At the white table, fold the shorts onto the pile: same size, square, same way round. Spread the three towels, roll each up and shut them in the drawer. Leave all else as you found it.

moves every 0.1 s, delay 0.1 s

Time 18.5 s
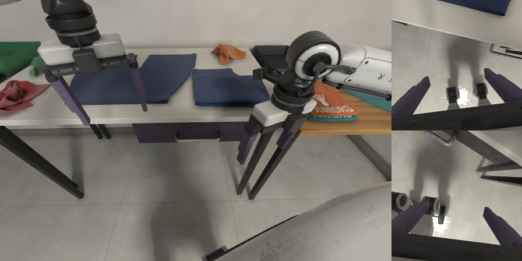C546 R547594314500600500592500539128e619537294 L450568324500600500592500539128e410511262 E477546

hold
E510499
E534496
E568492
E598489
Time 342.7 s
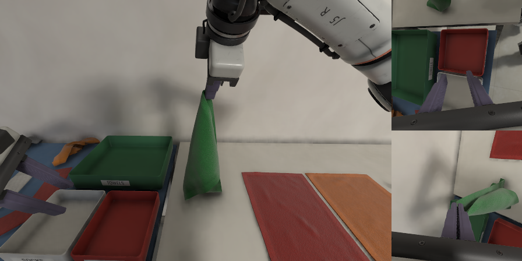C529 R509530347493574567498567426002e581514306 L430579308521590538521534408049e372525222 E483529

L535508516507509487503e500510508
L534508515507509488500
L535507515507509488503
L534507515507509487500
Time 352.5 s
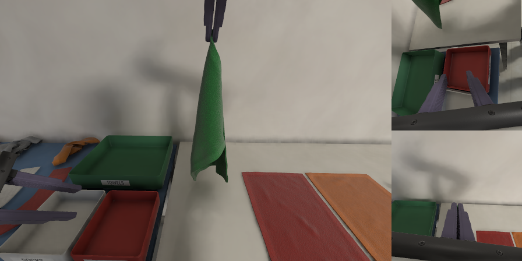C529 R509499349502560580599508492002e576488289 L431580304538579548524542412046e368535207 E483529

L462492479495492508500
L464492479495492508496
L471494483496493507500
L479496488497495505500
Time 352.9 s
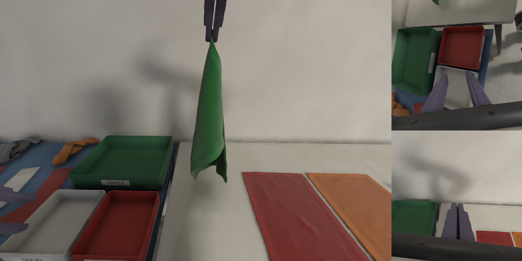C529 R509499349502560580599508492002e576488289 L414576295523586546530539413042e368536198 E483529

L489498494
L496499498499499501500
L500500500
hold
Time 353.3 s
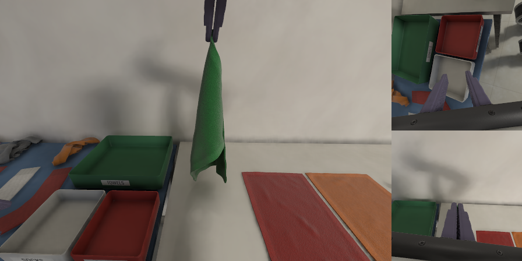C529 R509499349502560580599508492002e576488289 L408575291516588545533538413042e368537196 E483529

hold
R498500501 B499500498
R497500502 L501500501 B498500496
R496500503500499499500 L502500503500501500500 B497500493
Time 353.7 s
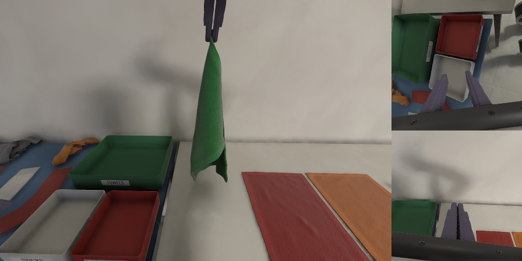C529 R508499350502560580599508492002e576488289 L409575292516588545533538413042e368536196 E483529

R494499504 L503500504 B496500491
R492500506500499500500 L504500504500501500500e500495503 B494500488
R489500507500498500500 L504500503500501500500e500495502 B493500486
R487500508500497500500 L504499503500502500500 B492500483
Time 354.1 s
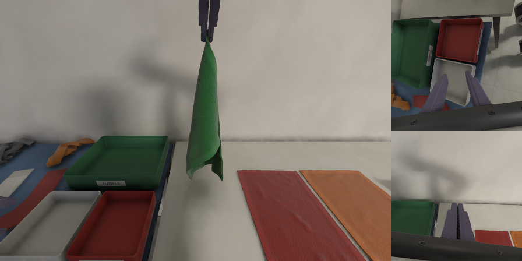C529 R506499351501560580599507493002e574488289 L410575293517588544532538413042e368536197 E483529

R484500509501497500500 L503500504 B491500481
R482499509501497500500 L502500504 B490500480
R480499508500496500500 L502500503 B489500479
R478500509500496500500 L502500502500501500500 B489501478
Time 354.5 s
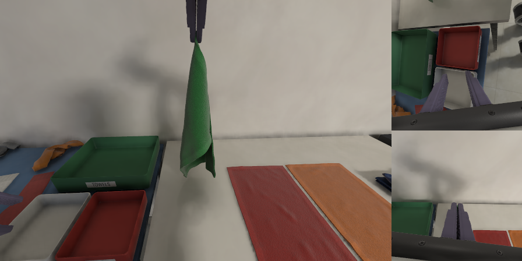C529 R499499355498560580600508497002e568488291 L411575294518588544530537412042e368534199 E483529

R476500509500496500500 B489501477
R474500509501495500500 L501500501 B489500477
R474500509501495500500 B489500477
R476499508501495500500 B489500478
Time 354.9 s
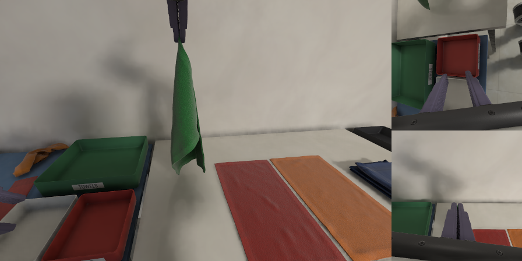C529 R489499359493560579600508503002e561489292 L412575295518588543529537412042e368534200 E483529

R474499506500495500500 B490500479
R474500505500496500500 L499500499 B490500480
R475500505500496500500 L499500499 B491500481
R477500504501496500500 L498500498 B492500483
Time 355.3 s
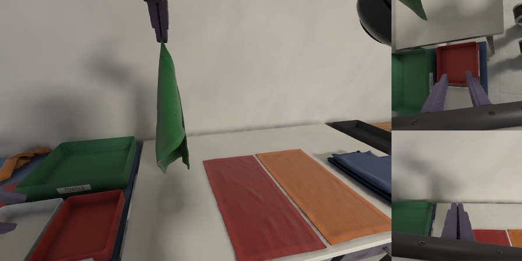C529 R476499362487560579599508510002e550490292 L412575295518588543529537412042e368534200 E483529

R478500503501496500500 L498500498501499500500 B493500485
R480500502500496500500 L497500497 B494500487
R482499501500496500500 L497500497500499500500 B495500489
R485500500 L497500496 B496500492
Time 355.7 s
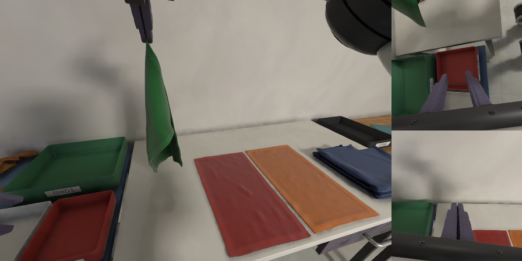C529 R468499363483560578598508515002e544491292 L411575294518588544530538413042e368535199 E483529

R488501499501498500500 L496500496500499500500 B497500495
R490500498 L495500496500498500500
R493499498500498499500 L496500496
R494500499 L497500497
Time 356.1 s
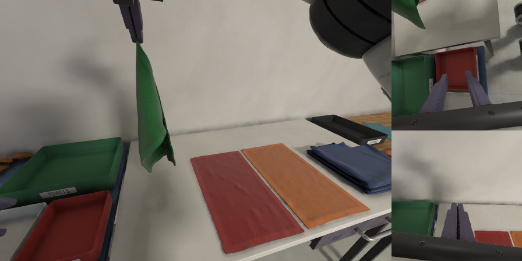C529 R462499363480560578598508519002e540492292 L409575292516588545532538413042e368536196 E483529

R497500499500499500500 L499500498
hold
L501500499500499500500
L500500500
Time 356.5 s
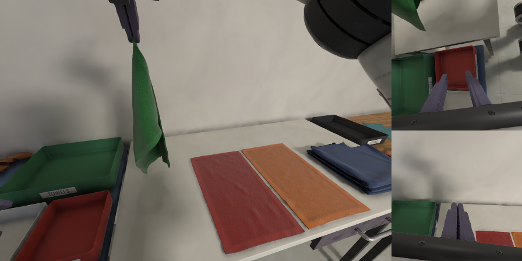C529 R461499362480560577598508520002e539492291 L409575292516588544532538413042e368536196 E483529

hold
hold
hold
hold
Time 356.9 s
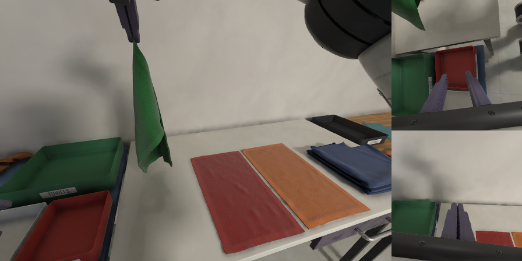C529 R461499362480560577598508520002e539492291 L409575292516588545533538413042e368536195 E483529

hold
hold
hold
hold
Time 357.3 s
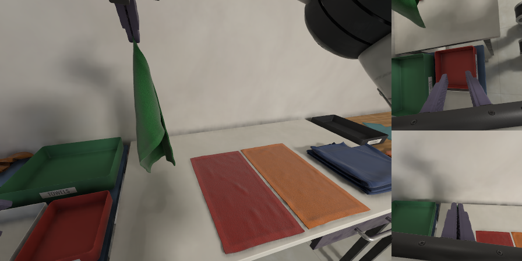C529 R461499362480560577598508520002e539492291 L409575292516588545533538413042e368536196 E483529

hold
R500500494500499499500
R500500487499499499500
R500499481499498499500
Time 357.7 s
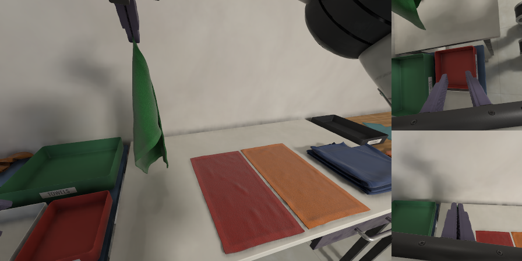C529 R461499361479560577598507520002e540492291 L409575292516588545533538413042e368536195 E483529

R499500478498498498500
R499500476498498498500
R499500476498497498500
R500500476498497498500
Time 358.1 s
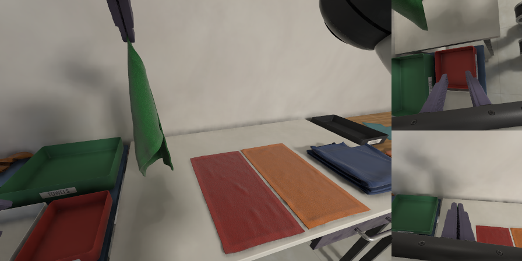C529 R461499352479562575597506523002e542490290 L409575292516588545533538413042e368536196 E483529

R500500476498498498500
R500500476498498498500
R499500476498498498500
R500500477498498498500
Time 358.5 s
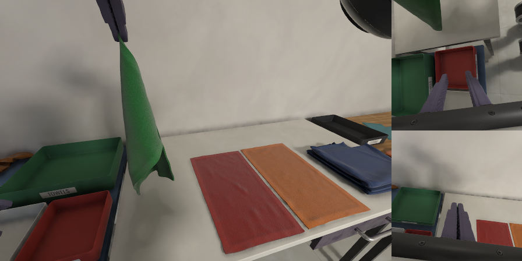C529 R461499342478565573597504526002e544488288 L409575292516588545533538413042e368536196 E483529

R499500477498497498500
R499500476498497498500
R500500476498498498500
R500500476498498498500
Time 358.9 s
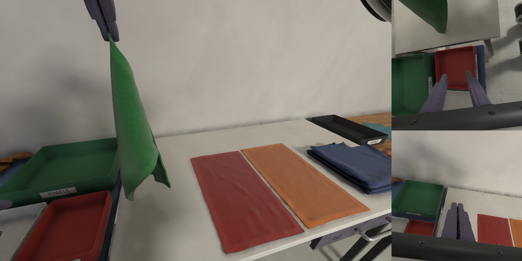C529 R461499332477567570596502529002e544486286 L409575292516588545533538413042e368536196 E483529

R499500476498497498500
R499500477498497498500
R500500478
R500500481499498499500
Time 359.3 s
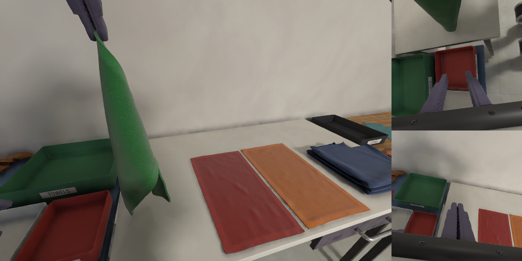C529 R461499321476570568595501532002e544484283 L409575292516588545533538413042e368536196 E483529

R500500486499498499500
R500500493499499499500
hold
hold
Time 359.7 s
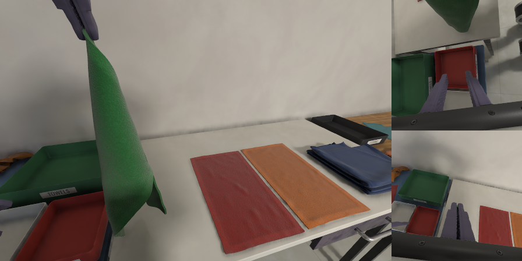C529 R461499315476571567594500534002e544483282 L409575292516588545533538413042e368536196 E483529

hold
hold
hold
hold
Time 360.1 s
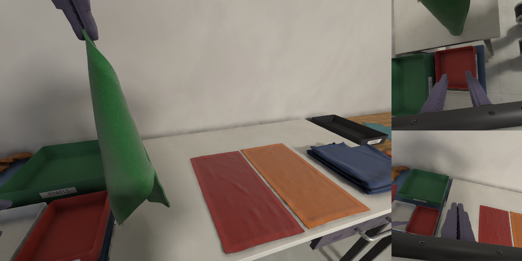C529 R461499315476571566594500534002e544483282 L409575292516588545533538413042e368536196 E483529

hold
hold
hold
hold
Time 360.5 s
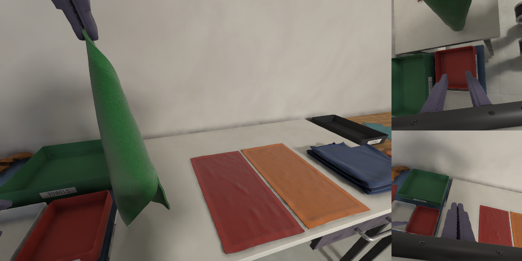C529 R461499315476571566594500534002e544483282 L409575292516588545533538413042e368536196 E483529

hold
hold
hold
hold
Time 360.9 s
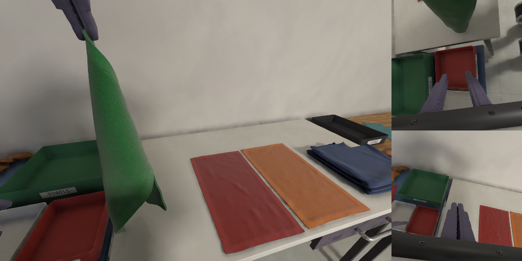C529 R461499315476571566594500534002e544483282 L409575292516588545533538413042e368536196 E483529

hold
hold
hold
hold
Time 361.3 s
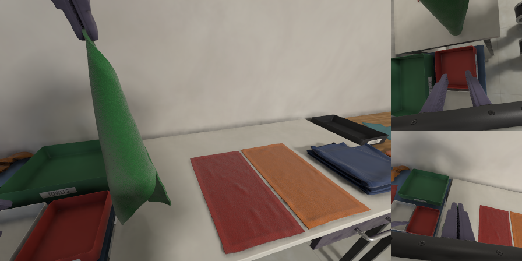C529 R461499315476571566594500534002e544483282 L409575292516588545533538413042e368536196 E483529

hold
hold
hold
hold
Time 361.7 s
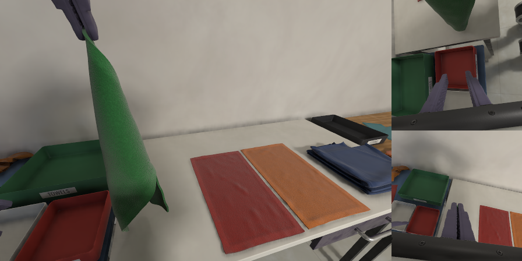C529 R461499315476571566594500534002e544483282 L409575292516588545533538413042e368536196 E483529

hold
hold
hold
hold
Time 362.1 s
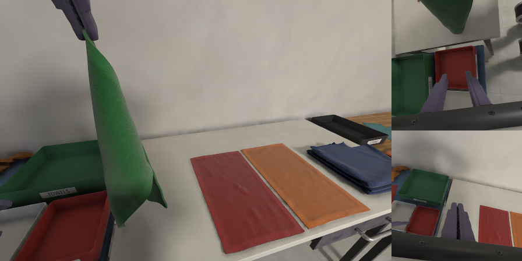C529 R461499315476571566594500534002e544483282 L409575292516588545533538413042e368536196 E483529

hold
hold
hold
hold
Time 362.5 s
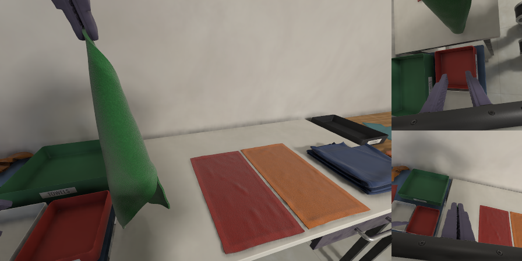C529 R461499315476571566594500534002e544483282 L409575292516588545533538413042e368536196 E483529

hold
hold
hold
hold
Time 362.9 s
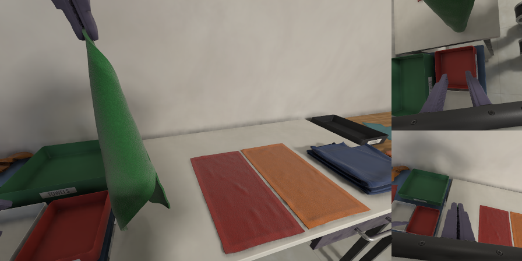C529 R461499315476571566594500534002e544483282 L409575292516588545533538413042e368536196 E483529

hold
hold
hold
hold
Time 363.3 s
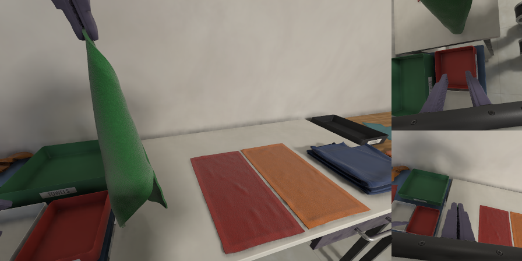C529 R461499315476571566594500534002e544483282 L409575292516588545533538413042e368536196 E483529

hold
hold
hold
hold
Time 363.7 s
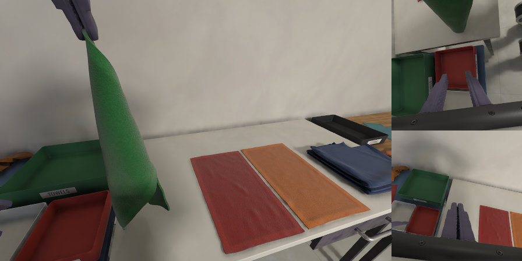C529 R461499315476571566594500534002e544483282 L409575292516588545533538413042e368536196 E483529

hold
hold
hold
hold
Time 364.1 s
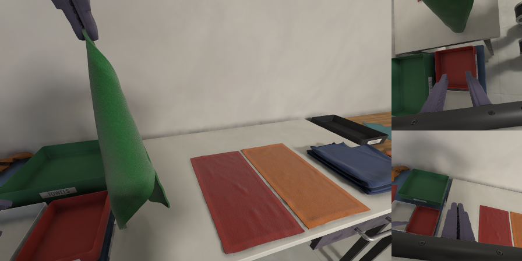C529 R461499315476571566594500534002e544483282 L409575292516588545533538413042e368536196 E483529

hold
hold
hold
hold
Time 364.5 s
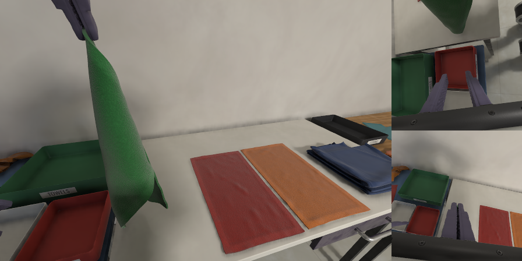C529 R461499315476571566594500534002e544483282 L409575292516588545533538413042e368536196 E483529

hold
hold
hold
hold
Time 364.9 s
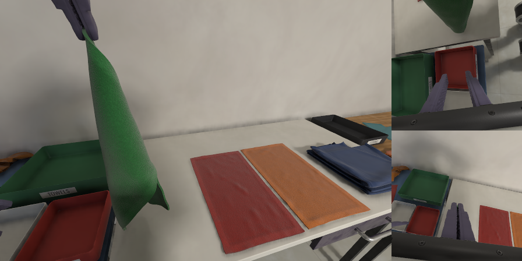C529 R461499315476571566594500534002e544483282 L409575292516588545533538413042e368536196 E483529

hold
hold
hold
hold
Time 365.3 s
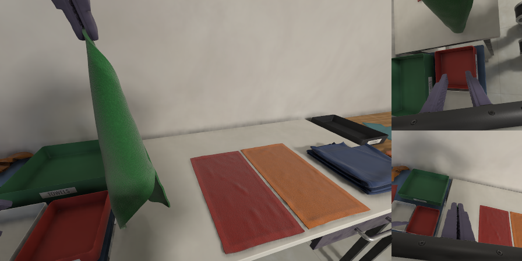C529 R461499315476571566594500534002e544483282 L409575292516588545533538413042e368536196 E483529

hold
hold
hold
hold
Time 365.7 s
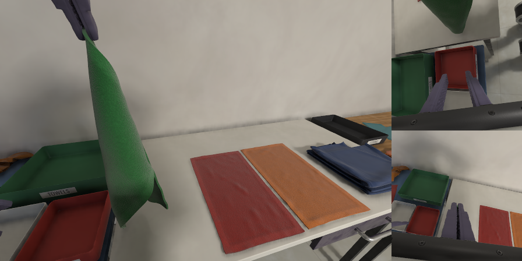C529 R461499315476571566594500534002e544483282 L409575292516588545533538413042e368536196 E483529

hold
hold
hold
hold
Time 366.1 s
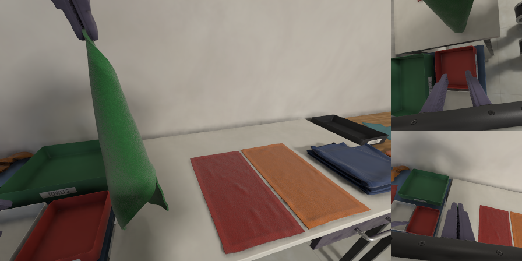C529 R461499315476571566594500534002e544483282 L409575292516588545533538413042e368536196 E483529

R499505506501500500500
R498510514502500501500
R497515521502500501500
R497517524503500501500
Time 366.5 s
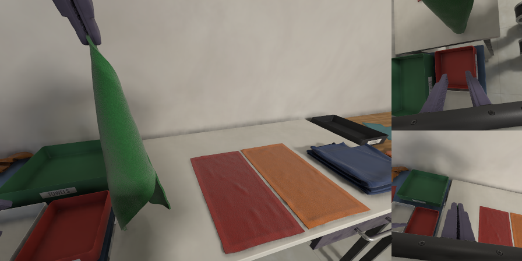C529 R460501318476570568594500534002e545484284 L409575292516588545533538413042e368536196 E483529

R497519524503499501500
R498520523503500501500
R499520523502500501500
R499520523502500501500
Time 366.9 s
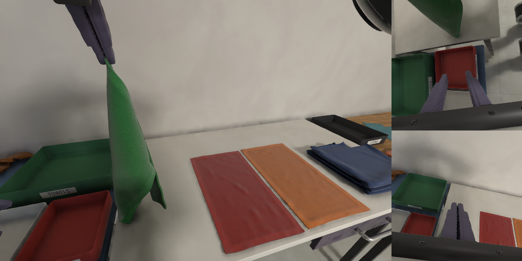C529 R459509328475567570594500534002e547488289 L409575292516588545533538413042e368536196 E483529

R499521523502500501500
R499522523502500500500
R500521522502500500500
R501521522502501501500
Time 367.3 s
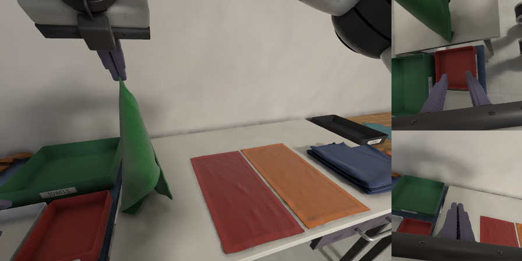C529 R458519340475564572594500533002e549494296 L409575292516588545533538413042e368536196 E483529

R500522522502501501500
R500522522502500500500
R501522522502500500500
R501523522502500501500
